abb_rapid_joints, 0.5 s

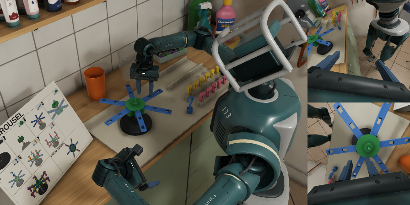R joints 91 49 -79 103 -87 101 -39, 456 -221 182, 0 1 -100, 100 5 0, 38. L joints 106 66 -112 109 -32 73 -117, 348 174 185, -37 -71 -59, -65 66 -38, 110. Torso joints 448. Base. Camera 138 927 1091, 19 -75 -63, -97 -24 0
T_ROB_R: MoveAbsJ [91.0,49.0,-78.9,103.0,-86.6,101.0,-38.6], vmax, fine, tool0;
T_ROB_R: g_MoveTo 38.3;
T_ROB_L: MoveAbsJ [105.6,65.8,-111.7,109.0,-31.9,73.2,-117.1], vmax, fine, tool0;
T_ROB_L: g_MoveTo 110.0;
Set_torso [447.5];
Set_base [0.0,0.0,0.0];

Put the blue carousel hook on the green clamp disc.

T_ROB_R: MoveAbsJ [89.8,75.3,-78.3,128.4,-82.8,99.0,-17.6], vmax, fine, tool0;
T_ROB_R: g_MoveTo 26.2;
T_ROB_L: MoveAbsJ [105.5,65.8,-111.8,109.0,-31.9,73.2,-117.2], vmax, fine, tool0;
